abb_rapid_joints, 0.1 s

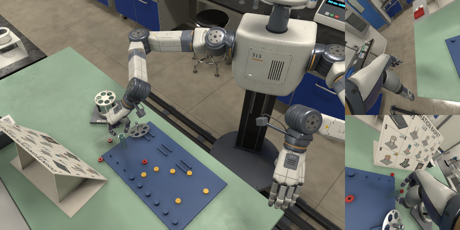R joints 56 82 -56 112 47 -84 80, 502 -502 115, 2 -3 -100, 64 -77 4, 18, tips 16 23 124, 16 70 125, 7 43 74, -10 41 66, -21 39 60. L joints 80 30 -60 100 52 -98 56, 608 112 230, 0 0 -100, -100 0 0, 96, tips 15 12 123, 21 -106 124, 4 -106 125, -13 -107 122, -28 -104 102. Torso joints 625. Base. Camera 1084 14 1008, -61 -28 -74, -37 93 -6
T_ROB_R: MoveAbsJ [55.6,82.0,-56.0,111.8,47.1,-84.2,79.9], vmax, fine, tool0;
T_ROB_R: g_MoveTo 18.2;
T_ROB_R: Set_thumb [15.6,23.3,123.7];
T_ROB_R: Set_index [15.6,69.7,125.0];
T_ROB_R: Set_middle [6.7,43.3,73.7];
T_ROB_R: Set_ring [-9.5,40.6,65.5];
T_ROB_R: Set_little [-21.0,38.8,59.5];
T_ROB_L: MoveAbsJ [80.3,30.3,-59.5,99.8,51.7,-97.9,55.8], vmax, fine, tool0;
T_ROB_L: g_MoveTo 96.0;
T_ROB_L: Set_thumb [15.1,12.0,123.1];
T_ROB_L: Set_index [21.1,-105.7,124.2];
T_ROB_L: Set_middle [4.0,-106.2,125.3];
T_ROB_L: Set_ring [-12.5,-106.9,121.5];
T_ROB_L: Set_little [-28.1,-104.4,102.2];
Set_torso [624.9];
Set_base [0.0,0.0,0.0];

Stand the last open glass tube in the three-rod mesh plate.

T_ROB_R: MoveAbsJ [55.2,82.5,-56.1,112.6,46.4,-83.8,80.7], vmax, fine, tool0;
T_ROB_R: g_MoveTo 21.1;
T_ROB_R: Set_thumb [15.4,20.8,123.9];
T_ROB_R: Set_index [15.3,71.8,125.2];
T_ROB_R: Set_middle [6.3,43.8,73.1];
T_ROB_R: Set_ring [-9.6,40.6,65.5];
T_ROB_R: Set_little [-20.8,38.8,59.5];
